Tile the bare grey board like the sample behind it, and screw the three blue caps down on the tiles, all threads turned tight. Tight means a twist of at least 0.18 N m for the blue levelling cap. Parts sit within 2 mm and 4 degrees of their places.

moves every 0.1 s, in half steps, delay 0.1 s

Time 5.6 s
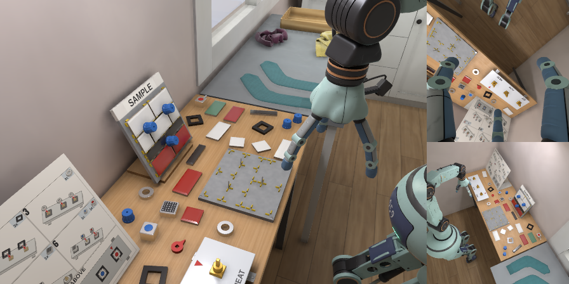C537 R550599372499600500485500401142t500418647i571541647m429541647e628506399

hold
B502500494
B507501480
B513503462
B519504448
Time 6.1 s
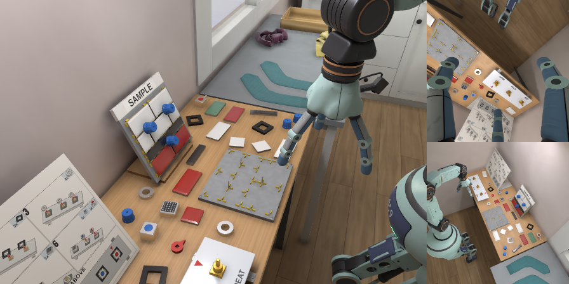C537 R547599376499600500481500402142t500418647i571541647m429541647e627506399

B521504441
B521503442
B517503451
B512502466
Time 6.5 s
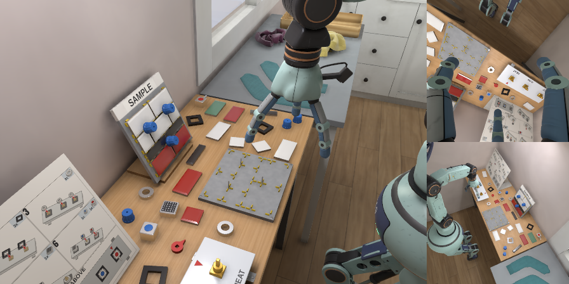C537 R535599391500600500465500406142t500418647i571541647m429541647e618506400

B505501484
hold
hold
hold
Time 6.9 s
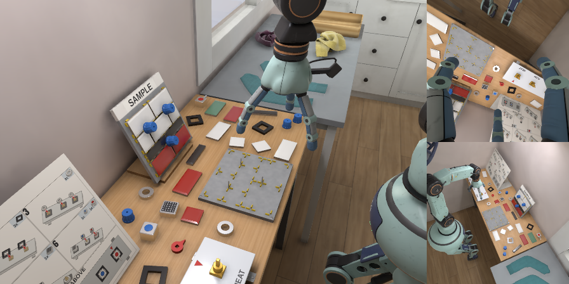C537 R533599395499600500461500408142t500418647i571541647m429541647e615506401

hold
hold
hold
hold
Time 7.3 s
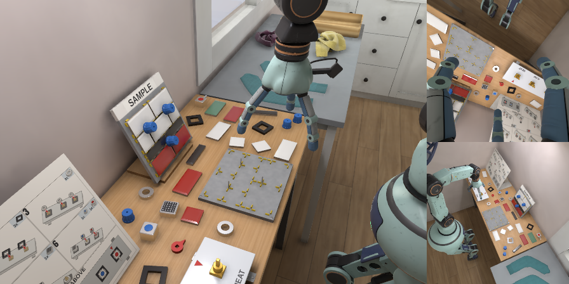C537 R533599395499600500461500408142t500418647i571541647m429541647e615506401

R500504500
R500516500e500516500
R501532499e501534501
R504542499e501546501
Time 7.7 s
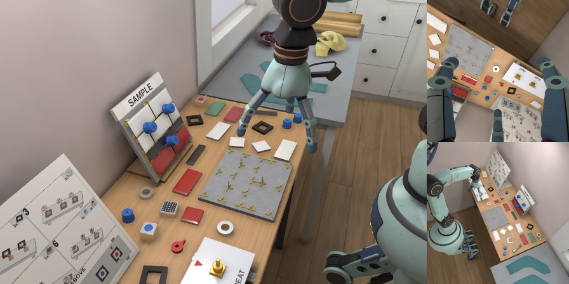C537 R533602395500600500461500408142t500418647i571541647m429541647e615507401

R503548500500500500500e499546501
R499548501e497544500
R496544501e499542501
R497540500e499540501
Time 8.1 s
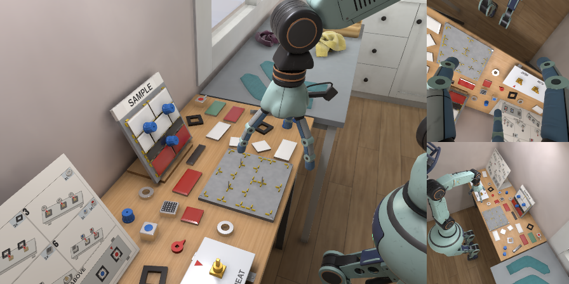C537 R533613395500600500461500408142t500418647i571541647m429541647e615517401

R500538500e501540501
R500538500e501540501
R500532500e503538503
R500520500e506530503
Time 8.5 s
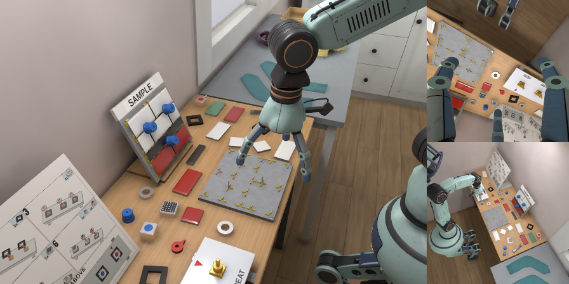C537 R533621395500600500461500408142t500418647i571541647m429541647e615526401

hold
hold
hold
R500504500500500500500
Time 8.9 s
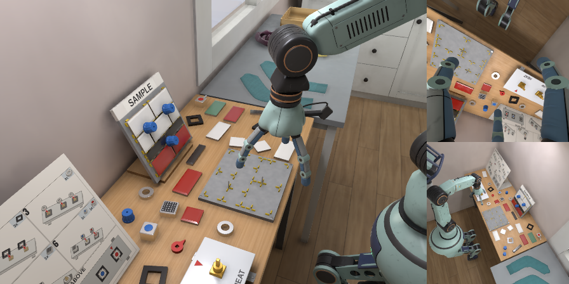C537 R533623395500600500461500408142t500418647i571541647m429541647e615530402

R500502500
hold
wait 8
R500500511500508500500t500511500i491495500m509495500
R502500524500520500500t500512500i490494500m510494500
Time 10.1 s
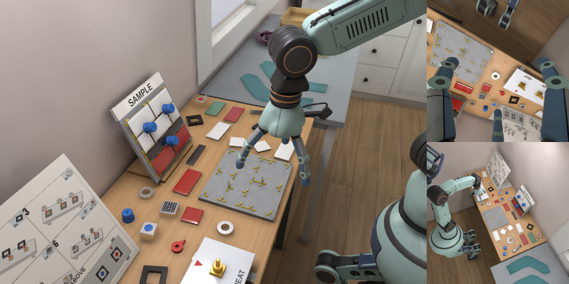C537 R533623395500600500461500408142t500418647i571541647m429541647e615530402

R504500545500538500500t500511500i490495500m509495500
R504500568500554500500t500507499i491495499m509495499
R506500586500568500500t500506500i491495500m509495500
R506502597501578499500t500505500i491494500m509495500
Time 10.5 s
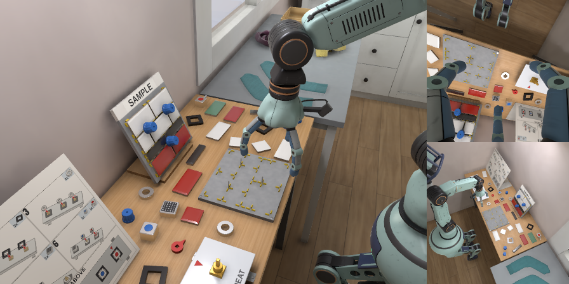C537 R534623404500600500437500422121t500432647i559534647m441534647e616530401

R505508602501582499500t500506500i490494500m510494500
R506518600501582499500t500507500i490494500m510494500
R506530600503582500500t500508500i490494500m510494500
R506544600503582500500t500508500i490494499m510494499
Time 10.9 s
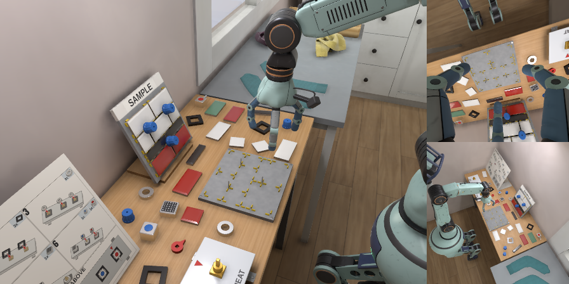C537 R535625426500600499404500472098t500439647i547527647m453527647e613530401

R506560603501582499500t500508500i496498500m504498500
R505572602501580499500t500508500i496498499m504498499
R505578602503582500500t500508500
R505580602503582500500t500502500i496498500m504498500
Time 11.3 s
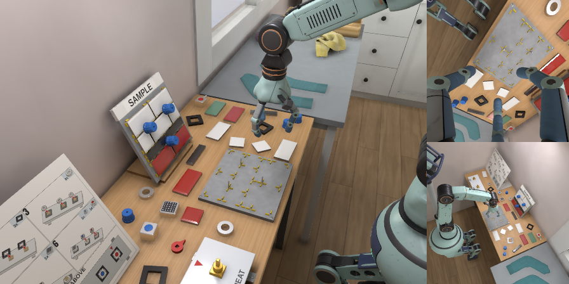C537 R537637449500600499406501534079t500449647i539523646m460523646e602534408

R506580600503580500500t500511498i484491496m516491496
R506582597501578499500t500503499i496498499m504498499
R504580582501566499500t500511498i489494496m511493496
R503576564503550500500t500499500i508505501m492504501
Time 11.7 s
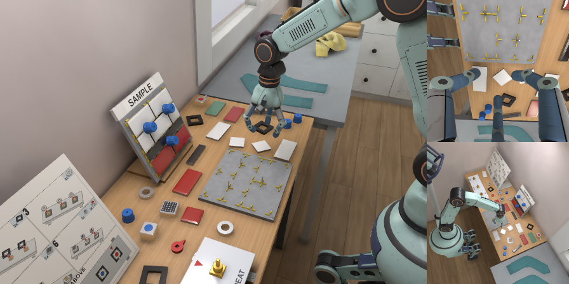C537 R539654471501600499442501582057t500458646i529517644m471517644e590542422

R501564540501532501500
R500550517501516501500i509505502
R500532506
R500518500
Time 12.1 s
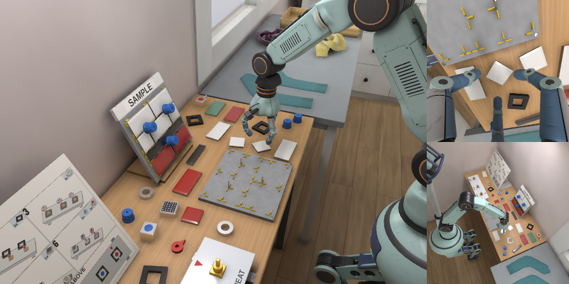C537 R539668480500600499466501594067t500458646i536521645m464520645e584549431

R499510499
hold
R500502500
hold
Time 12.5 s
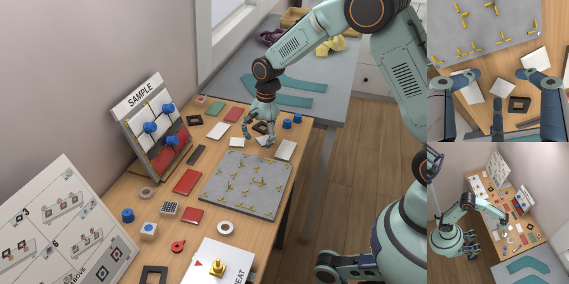C537 R539671481500600500466500594070t500457646i537522645m463521645e583550432

hold
hold
R500492500
R500486500
R500478500
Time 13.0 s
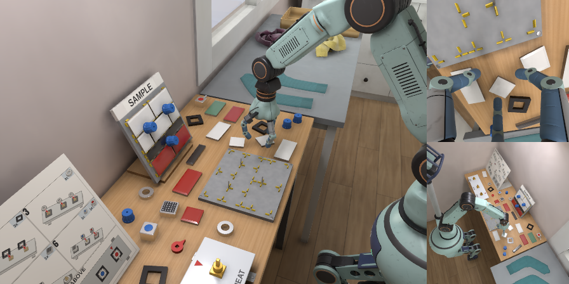C537 R539670481500600500466500594070t500457646i537522645m463521645e583550432

R501476501
R506482511
R513492524500498500500
R518500534
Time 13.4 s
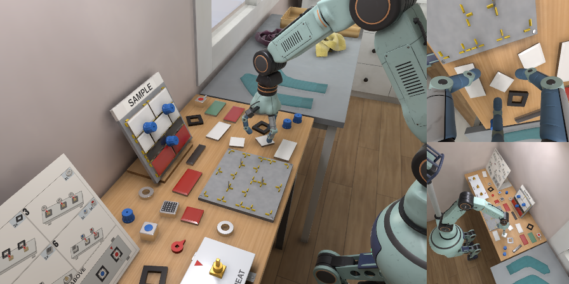C537 R540666482500600500466500594070t500457646i537522645m463521645e585548431

R519506538500498500500
R513516527
R504524513500498500500
R501520504
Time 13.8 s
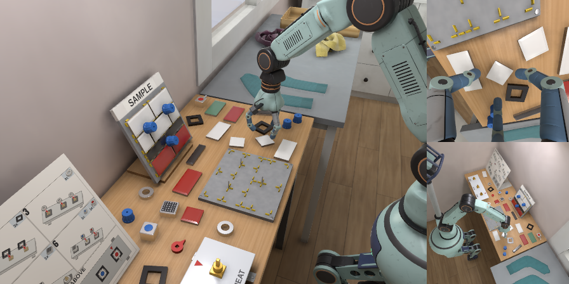C537 R544668489500600500465501594070t500457646i537522645m463521645e585550434

R501514501
R500508500
hold
hold
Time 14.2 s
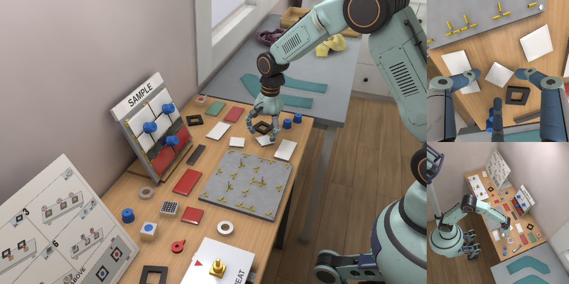C537 R544671489500600500464500593070t500457646i537522645m463521645e584551436

hold
R500510500
R500522500
R500530500
R500532500
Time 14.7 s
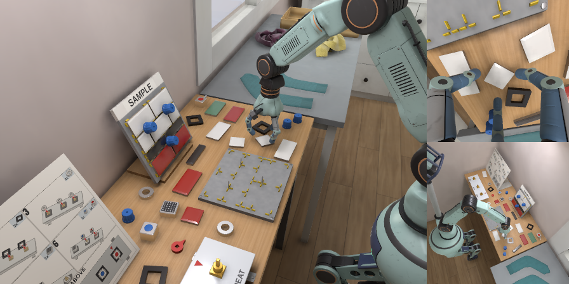C537 R544673489500600500464500593070t500457646i537522645m463521645e583552437

R500528500
R500520500
R500514500
R500510500t500502497i498499498m502499498
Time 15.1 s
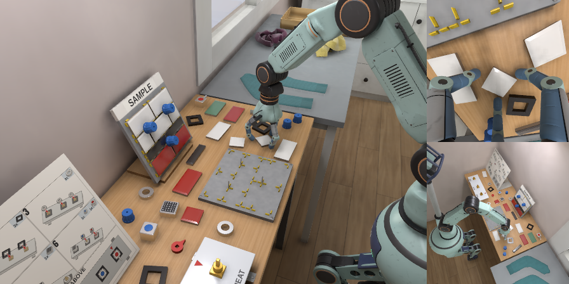C537 R544679489500600500464500593070t500457646i537522645m463521645e581555439

Rt500503499i495497499m505498499
R500508500t500507499i490495498m510495498
R500508500t500510498i487492496m513493496
R501510499t500509497i488493496m512493496
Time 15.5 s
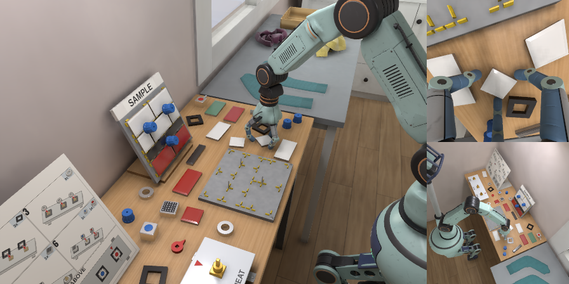C537 R543680489500600500464500593063t500461644i534520644m466519644e581556440

Rm510495497
hold
hold
hold
R500502497i491497498
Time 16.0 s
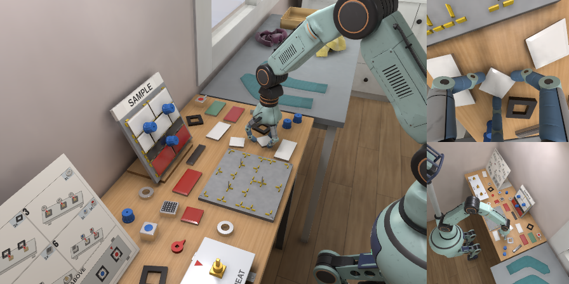C537 R543680489500600500464500593052t500467642i531516642m469516642e581556440

R500498497
R501488499
R501478499
R499468499500498500500
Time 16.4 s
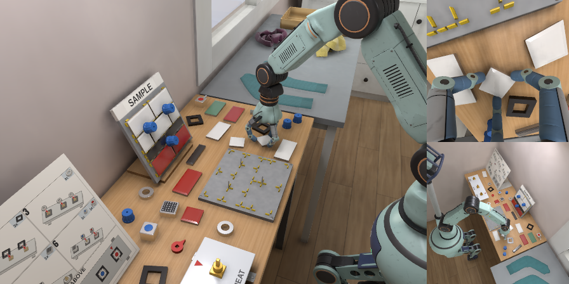C537 R543679489500600500464500593052t500467642i531516642m469516642e581555439

R497462494500494500500i490498497
R493462485500484500500m510498497
R488466472500472500500
R481472457500458500500
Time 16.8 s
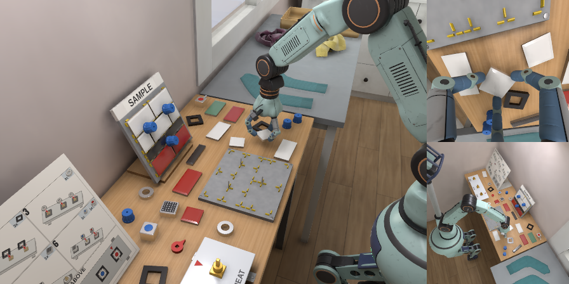C537 R542671487500600500456500590052t500467642i531516642m469516642e583551436

R476478444500444500500
R472486437500436500500
R471494435500436500500t500502500
R469498434499434499500
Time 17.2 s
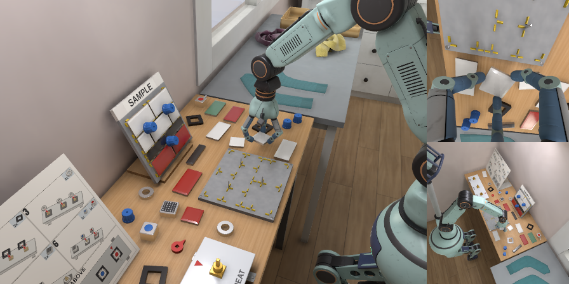C537 R537667474500600501423500563052t500467642i531516642m469516642e584547428

R471498435497434500500
R472500434499436501500
R472502434499434501500
R469500434500434500500
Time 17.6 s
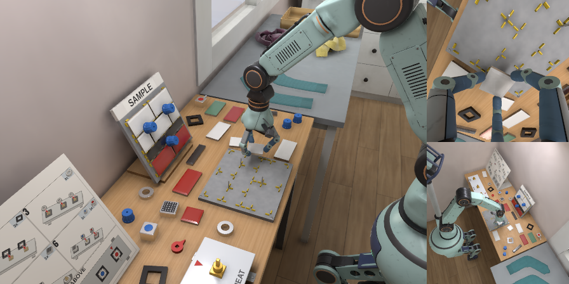C537 R530667460500600500402500519052t500467642i531516642m469516642e583546422

R471500435500436500500
R472500434499434501500
R473500435499436501500
R471498435500436500500
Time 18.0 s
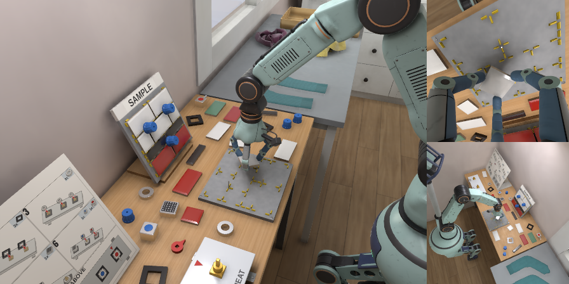C537 R524667445500600500405500469052t500467643i531516642m469516642e582545417

R471500435500434500500
R471500435497434500500
R472500437497436500500
R476500444500444500500
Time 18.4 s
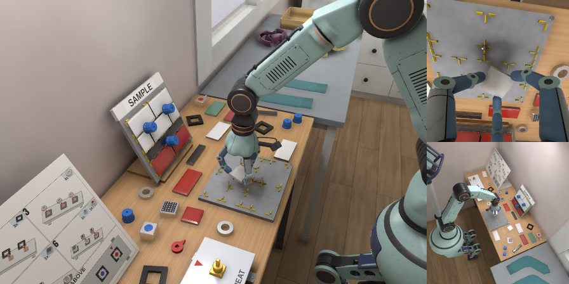C537 R517667431500600500432500427052t500467643i531516642m469516642e579545412

R478500451500452500500
R484500465499466501500
R490500479499478501500
R496504490
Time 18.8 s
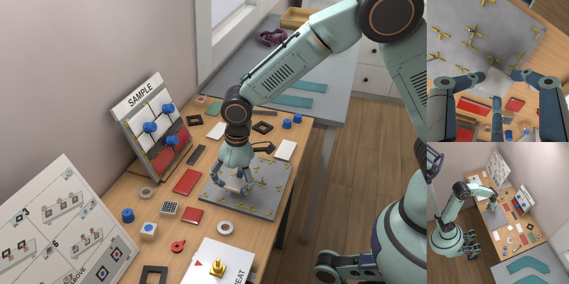C537 R513667421500600500458500409052t500467643i531516642m469516642e577546409

R497508497i490499497
R500506500500500500500
R501502501
hold
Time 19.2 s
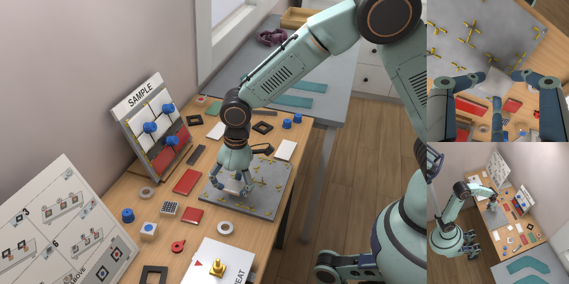C537 R512668421500600500461500408052t500467643i530516642m469516642e576546409

hold
hold
R501508501496498501500
R503516503490496504500
R504524504489498503500m511498496
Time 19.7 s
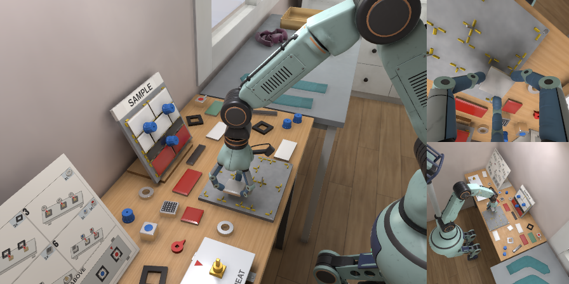C537 R513669421499600498462498408052t500467643i530516642m469516642e576546409

R501526504492498503500
R500526500
R500522500
R500514500m511498497
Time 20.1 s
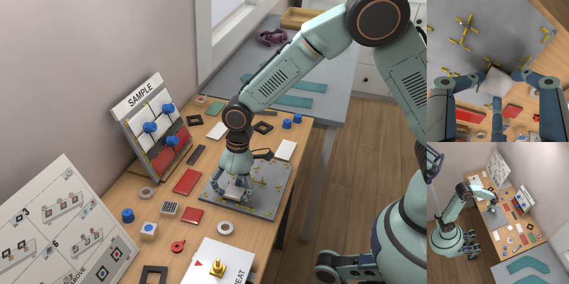C537 R513675421497600493463492407052t500467642i531516642m470516642e574549411

R500508500
hold
R500502500
Ri490498497
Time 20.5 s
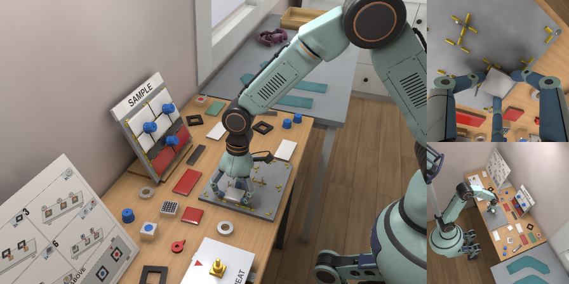C537 R513677421497600493463492407052t500467642i531517642m470516642e573550412

hold
Rm511498497
hold
Ri492498498m508499498
R500500500t500501500i497499500m503500500
R500498500t500499502i501500502m499500502
R500494500t500497503i503502504m498501504
R500492500t500496503m497501504
R500492500t500496502i503502502m497502503
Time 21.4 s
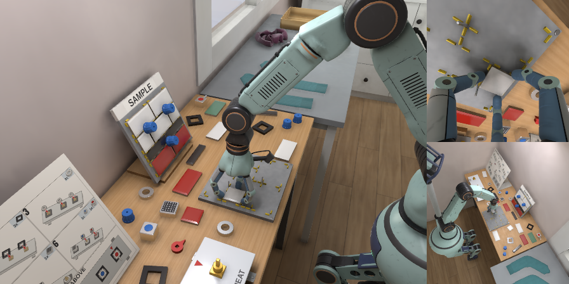C537 R513676421497600493463493407057t500465645i533518645m468517645e573549412

Rt500494501i504503501m496503501
R500498500t500493501m496504501
Rt500494500i504503500m496504500
Rt500496500
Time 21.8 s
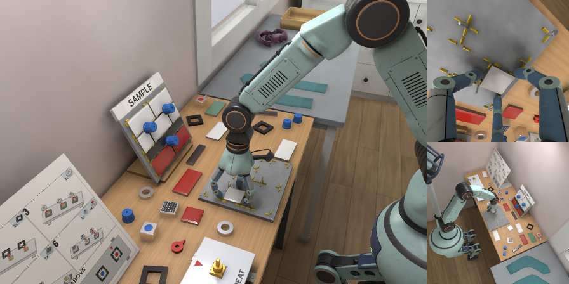C537 R513675421497600493463493407068t500458646i537520647m463521647e573549411

Rt500497500i502502500
R500498500m498501500
R500492500i501501500
R500484500t500499500
R500472500
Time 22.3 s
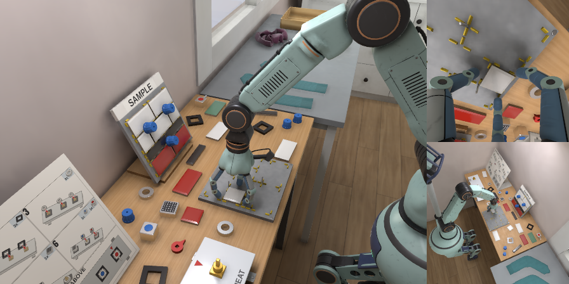C537 R513674421497600493463493407075t500455646i539522647m461523647e574548411

R499464501
R497470509500496500500
R490482521500492497500
R480492544501484496500
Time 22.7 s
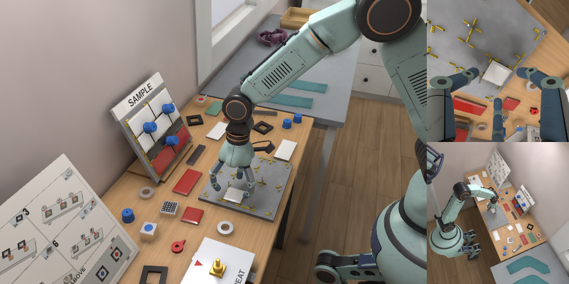C537 R513668422497600493464493407076t500454646i540523646m460523647e577546411

R470498566503476494500
R462500583504470493500
R456500591507466493500
R455500598508464494500
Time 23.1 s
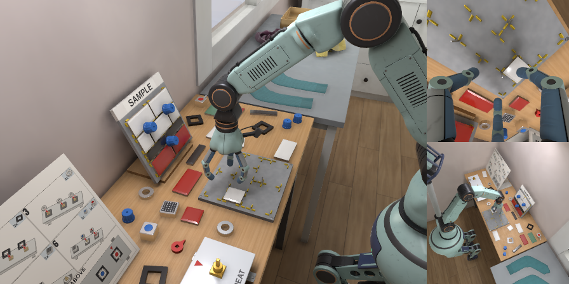C537 R507666435503600495480495402076t500454646i540523646m460523647e571551416

R454500600508464494500
R455502598508464494500
R455500598510464496500
R455500598510464496500
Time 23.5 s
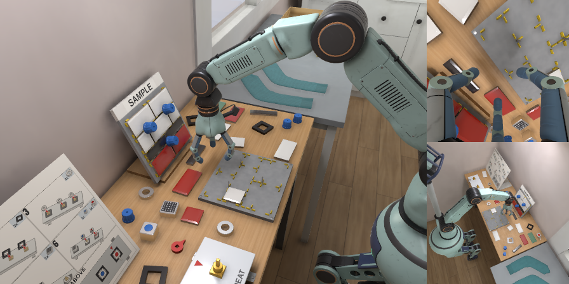C537 R497667457509600502507501400076t500454646i540523646m460523647e562563424

R456500591510466496500
R465502574508472497500
R474502556507478498500
R484508534504488501500
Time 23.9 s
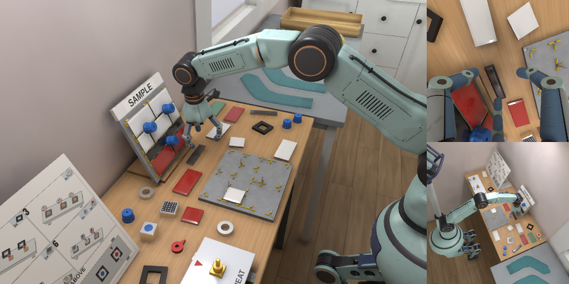C537 R489667477511599510532506405076t500454646i540523646m460523647e555578432

R492514517503494503500
R497514506
R500514500
hold
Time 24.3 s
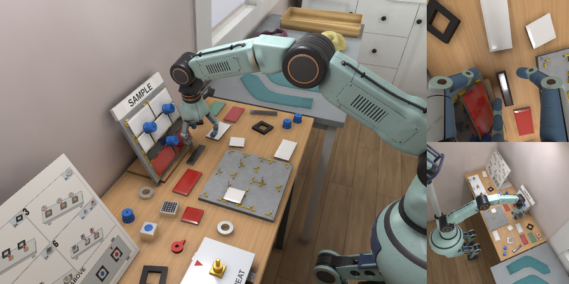C537 R486669482510599513538508408076t500454646i540523646m460523647e554582434

R499504499
hold
hold
hold
R500514500
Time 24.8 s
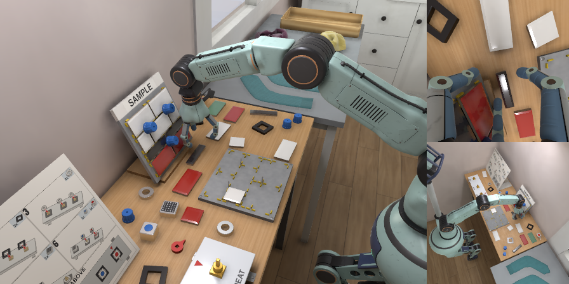C537 R486670482510599513538508408076t500454646i540523646m460523647e554583434

R497528500
R497532500
R499524501
R500518500
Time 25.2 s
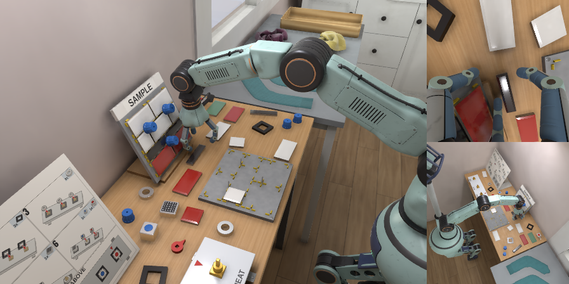C537 R486675482510599513538508408076t500454646i540523646m460523647e553585434

R500510500
R506504497
R513500496
R521498493
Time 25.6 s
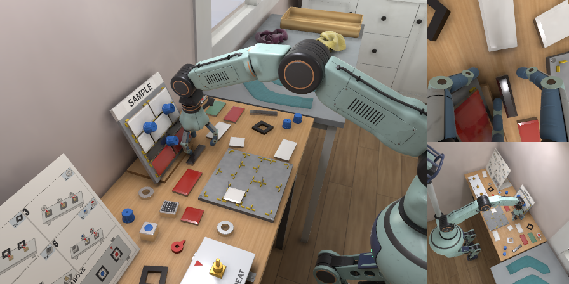C537 R486677482510599513538508408076t500454646i540523646m460523647e552585435

R524500490
R521500490
R514500494
R507494498
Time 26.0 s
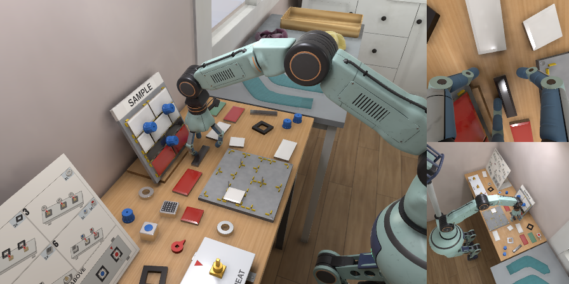C537 R491677480509599513538509408076t500454646i540523646m460523647e555580433

R500488500
R497478500
R497472500
R500480500
